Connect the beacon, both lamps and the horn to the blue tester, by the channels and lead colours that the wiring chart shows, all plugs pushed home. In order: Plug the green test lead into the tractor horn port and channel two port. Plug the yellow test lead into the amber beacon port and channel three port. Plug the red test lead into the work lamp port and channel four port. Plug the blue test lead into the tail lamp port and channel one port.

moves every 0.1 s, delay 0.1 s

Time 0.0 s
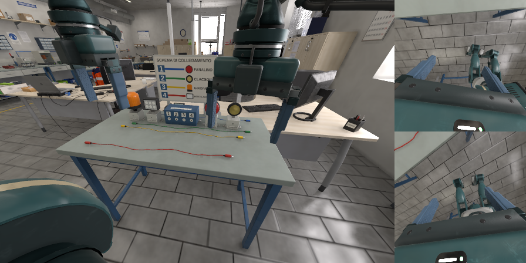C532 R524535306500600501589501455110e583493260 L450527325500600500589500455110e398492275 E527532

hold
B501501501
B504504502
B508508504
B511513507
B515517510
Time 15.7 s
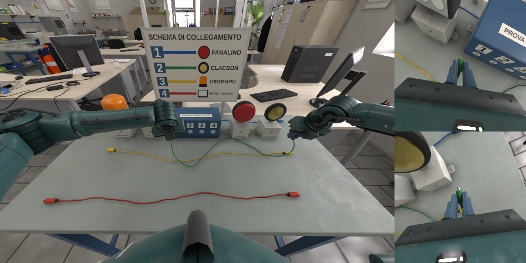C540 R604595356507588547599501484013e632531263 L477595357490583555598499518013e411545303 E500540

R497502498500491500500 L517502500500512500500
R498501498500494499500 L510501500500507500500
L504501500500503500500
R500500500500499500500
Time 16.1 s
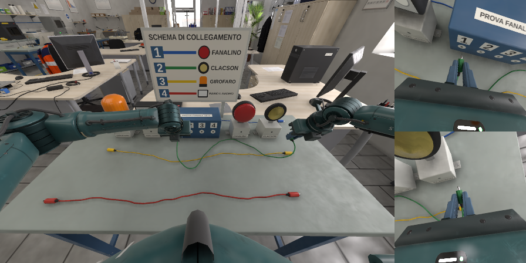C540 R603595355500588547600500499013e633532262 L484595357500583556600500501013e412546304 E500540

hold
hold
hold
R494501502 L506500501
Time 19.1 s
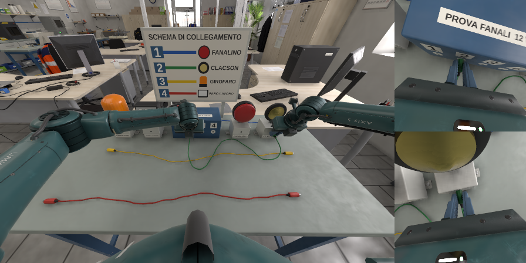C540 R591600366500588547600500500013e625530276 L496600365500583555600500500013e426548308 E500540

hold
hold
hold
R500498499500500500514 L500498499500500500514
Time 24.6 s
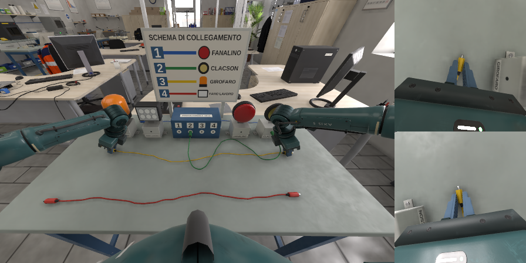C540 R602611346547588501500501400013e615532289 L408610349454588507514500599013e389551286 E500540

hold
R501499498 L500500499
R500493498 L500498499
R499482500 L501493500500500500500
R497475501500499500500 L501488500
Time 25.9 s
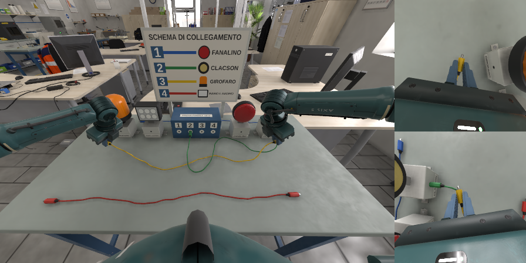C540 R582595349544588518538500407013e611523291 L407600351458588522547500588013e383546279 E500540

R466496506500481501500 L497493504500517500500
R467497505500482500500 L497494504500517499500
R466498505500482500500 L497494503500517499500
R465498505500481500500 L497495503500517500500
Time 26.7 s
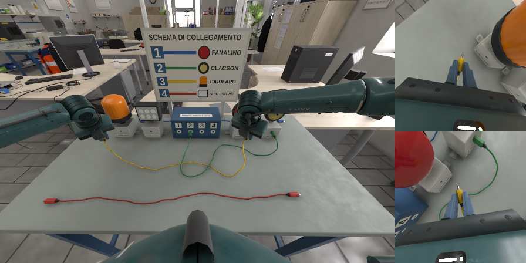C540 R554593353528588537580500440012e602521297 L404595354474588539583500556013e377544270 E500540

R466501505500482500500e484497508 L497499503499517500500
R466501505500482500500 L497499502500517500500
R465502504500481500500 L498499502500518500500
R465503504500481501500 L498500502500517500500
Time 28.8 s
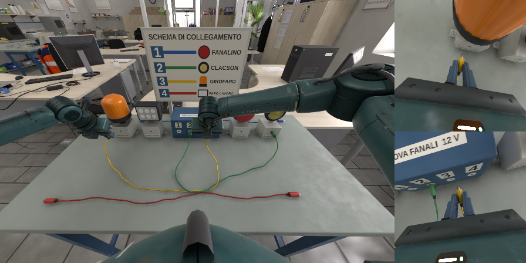C540 R510597359500588547600500500012e579525308 L411597358500588547600500500013e375544265 E500540

R493509512 L508508512
R497505511 L503505511
R499501511 L501502511
R500500511 L500500511
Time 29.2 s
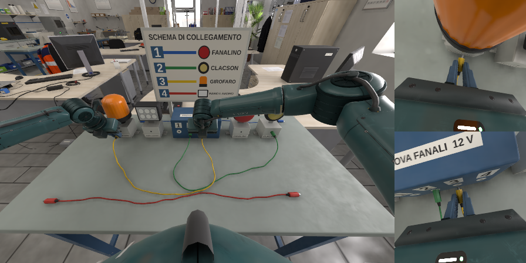C540 R507601364500588547600500500012e574528310 L413600363500588547600500500013e378545271 E500540

R501499512 L500499511
R500499514 L500498512
R500499515 L500499513
R500499514 L500499513
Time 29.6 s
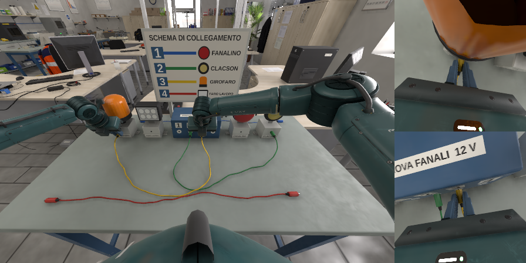C540 R507601367500589546600500500013e572529311 L413600367500589545600500500013e380545275 E500540

L500499510
hold
hold
R500499506 L501499504
R500500500 L501500499
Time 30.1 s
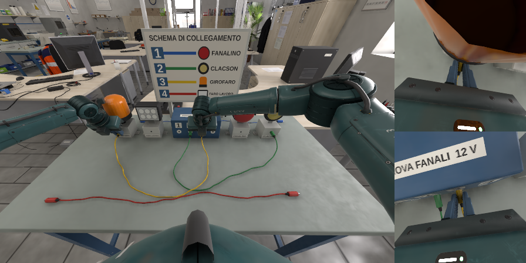C540 R507601367501589546600500500012e572529311 L413600367500589545600500500013e380545276 E500540

R500500499 L501500498
hold
hold
R500499500500500500511 L501499499499501500511
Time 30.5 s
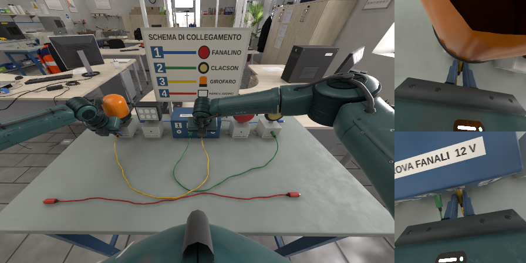C540 R507601366500588547600500500012e573529310 L413600366500588547600500500013e379545273 E500540

hold
hold
hold
hold
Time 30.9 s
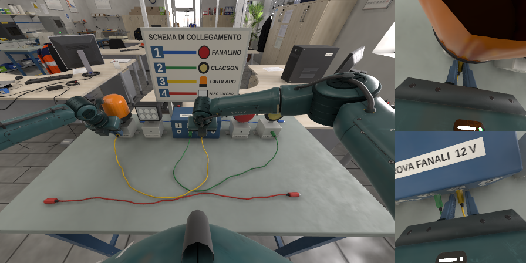C540 R507601366500588547600500500023e573529310 L413600366500588547600500499013e380545274 E500540

hold
hold
hold
R500498498500500500514 L499498498500500500514
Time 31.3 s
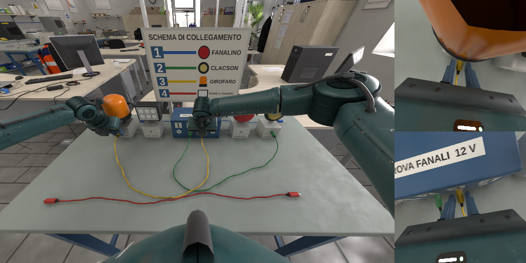C540 R507601366500588547600500500023e573529310 L414600366500588547600500499024e379545273 E500540

R500493496 L500493496
R502487492500501500500 L499487492500498500500
R506482488500503500500 L498482487500496500500
R512482483500507500500 L495483483500493500500
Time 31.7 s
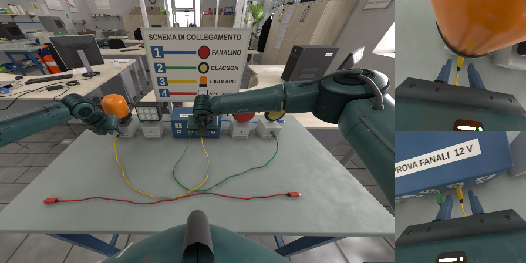C540 R508596363501588547600500498037e575525309 L413595362499588547600500502038e378544271 E500540

R519487480500511500500 L493487479500489500500
R525493478500515500500e513487494 L491493476500485500500
R528497478500516499500 L490496475500483500500
R530499476500517499500 L489498475500482500500
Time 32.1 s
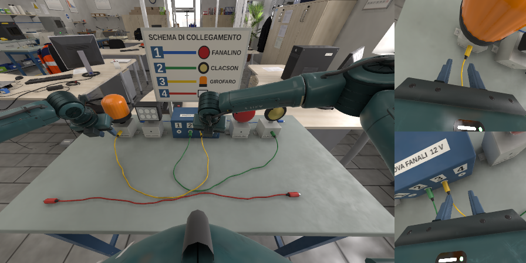C540 R517592355509588547598500481037e580521307 L410592354491588546598500519038e375543266 E500540

R530500476500518500500 L490499474500482500500
R530500476500518500500 L490500474500482500500
R530500476499518500500 L489501474500481500500
R530500476499517500500 L489501474500482500500
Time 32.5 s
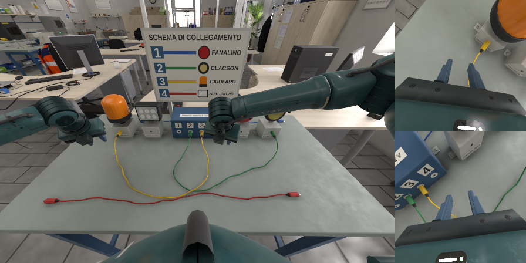C540 R530592344520588543590501456037e587519304 L405591343479588542589500545038e373542259 E500540

R530501476500517499500 L490501473500482500500
R530502475500518499500 L490501473500482500500
R529502476500518500500 L490502474499482500500
R529503476500517500500 L489503474499482500500
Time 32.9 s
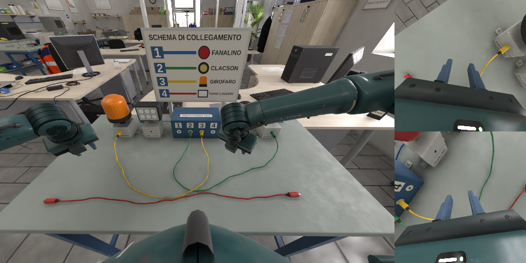C540 R543592334531588536575501434037e595518301 L401592331468588535574500567038e371542254 E500540

R529503475499517499500 L490504473500482500500
R529503475499518499500 L490504473500482500500
R528504475500518500500e517500488 L490504473500482500500
R529505475500517500500 L490504473499482500500
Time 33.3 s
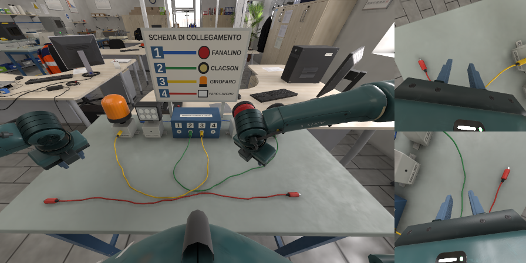C540 R557594322540588525552500415037e605519294 L396593318459588524550500587038e370541247 E500540

R528505476500517500500 L491505473499482500500
R528505475500518500500 L491505473500482500500
R528506474499518500500 L491506472500482500500
R528507475499517500500 L491506473500482500500
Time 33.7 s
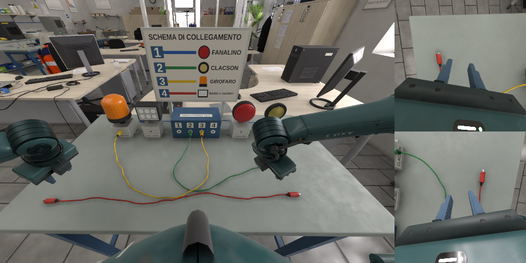C540 R570596311545588514528500404037e614521287 L392596306455588512525500597038e369541242 E500540

R527507476500516499500 L491507474500482500500
R524506479500515499500 L492507476499484500500
R519505483500512500500 L494506481499488500500
R513504488500508500500 L496504487500492500500
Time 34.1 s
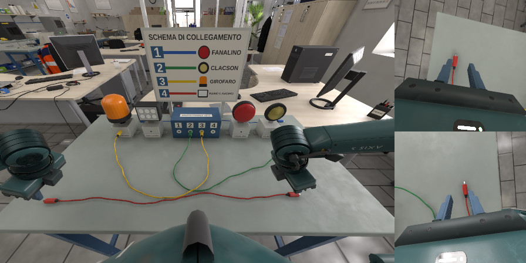C540 R580599302547588504507501400037e622525279 L388598296453588501502500600038e368540237 E500540

R507502494500504500500 L498502493500495500500
R502501498
L500500500
R500500500
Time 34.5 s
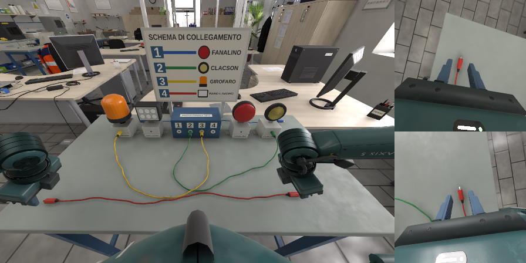C540 R582599300547588502503501400037e624526277 L388599294453588498497500600038e368539236 E500540

hold
L500500500
R501503500 L499503500
R501508500 L499508500
R502514501499500500500 L498514500500501501500
R502520501e498505505 L498520501
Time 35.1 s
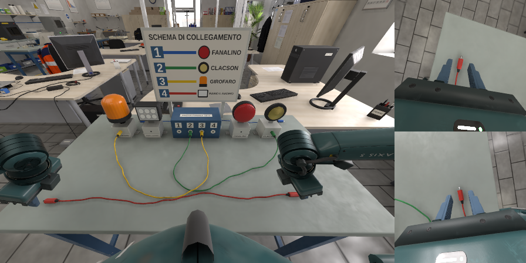C540 R582601300547588502503501400037e624527277 L387600294453589498497500600038e368539236 E500540

R502521501e497504506 L498521501
R501517501e497506505 L499518500
R501512500 L500512500
R500508499500499500500 L500508500
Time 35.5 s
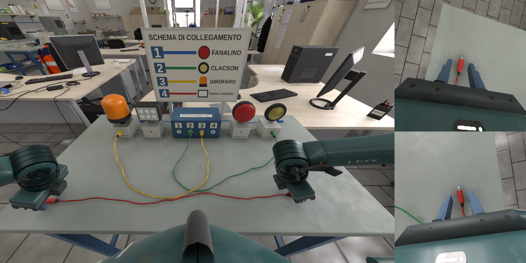C540 R583609301547588501503500400037e623529279 L387609295453588499498500600038e369541237 E500540

R500504500
L500503501
hold
R500503500499500500463 L500503500500501499463
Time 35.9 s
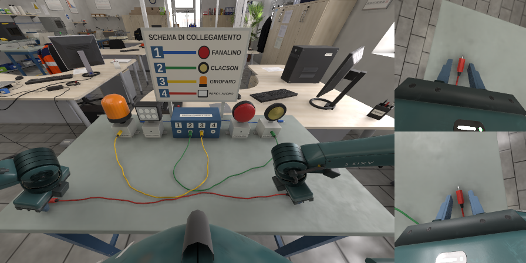C540 R583610301547588502504500400037e622530280 L387610295453588499498500600037e368541238 E500540

hold
L500503501500500500500
hold
hold
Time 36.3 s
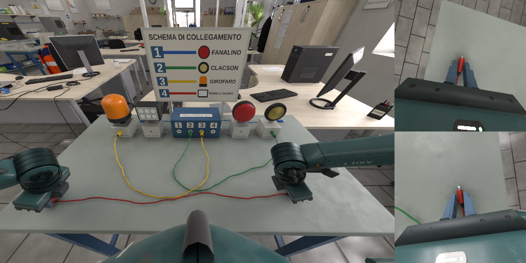C540 R583610301547588502504501400013e622530281 L387610295453588500499500600013e368541238 E500540

hold
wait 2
R500499498 L500498501
R499494499499499500500 L501493502500501499500
R497487506500496500500 L502486508500504500500
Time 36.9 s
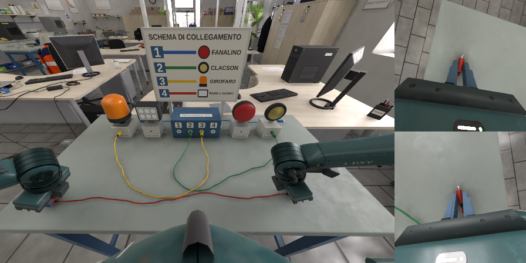C540 R583610301547588502504500400013e622530280 L387610295453588500499500600013e369541238 E500540

R495483513500493500500 L504483514500508500500
R494484522500488500500 L506484524499512500500
R493487528500485500500 L508487531499516500500
R491489531500483500500 L510489534500518500500
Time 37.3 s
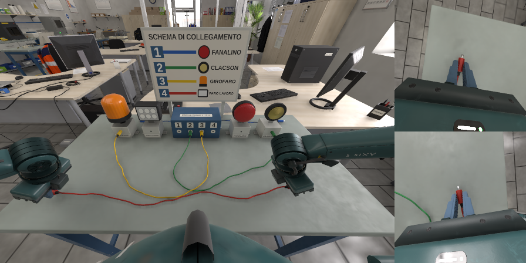C540 R581603308547588508518500402013e621526281 L389603303454588506513501599013e369541242 E500540

R490490530500482501500e491490507 L510491533501519500500e501500517
R489492529500482501500 L511492532501519500500e503499517
R487492529500481500500 L514492532500519500500e502499517
R485493528500481500500 L515493530500519500500
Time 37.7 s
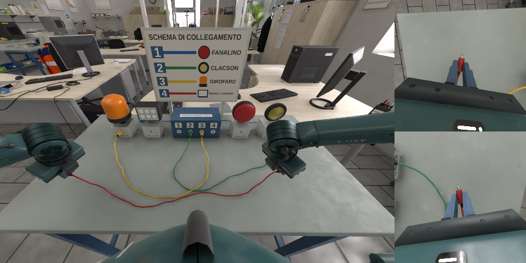C540 R576599321542588520543499410013e617522284 L394599317457588519540500591013e370542250 E500540

R484493527501482500500 L516493529500519500500
R483494525501482501500 L518494528500519500500
R482495524500482501500 L520495528500519500500
R480496524500482500500 L521496527501519500500
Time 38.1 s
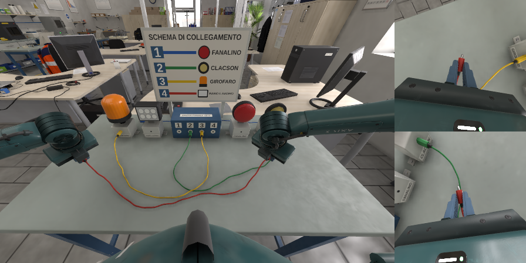C540 R570597331536588530564500423013e615521287 L400596328463588529562501579013e372542256 E500540

R478497523500482500500 L522496525501519500500
R477497521500482500500 L523496523500519500500
R476497521500482500500 L525497523500519499500
R474498520500482501500 L526498522500519499500e507499516
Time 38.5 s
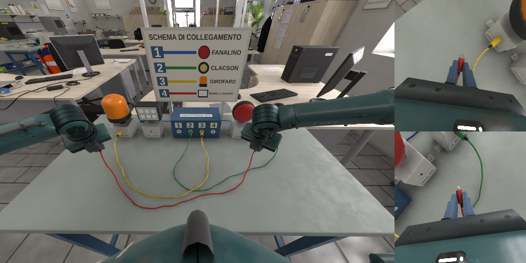C540 R560595341527588539582499443012e610520291 L410594339472588539582501557013e374543263 E500540

R472499519500481501500 L528499520500519500500e507498516
R472499518501481500500 L529500519500519500500e509499518
R470500517501482500500e485499510 L531500518500519500500
R469501516500482501500e483499511 L532501517500519500500
